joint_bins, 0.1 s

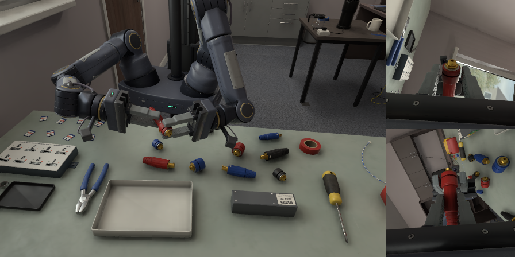R joints 9 94 92 54 143 -62 34, 571 184 169, -20 97 -16, -19 -19 -96, 20. L joints -10 47 -50 104 119 94 140, 584 223 157, 73 -68 6, 14 23 96, 35. Torso joints 441. Camera 1069 451 534, -78 -26 -58, -32 95 1

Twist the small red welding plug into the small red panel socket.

128 128 128 128 128 128 128 1 128 128 128 128 128 128 128 129 128
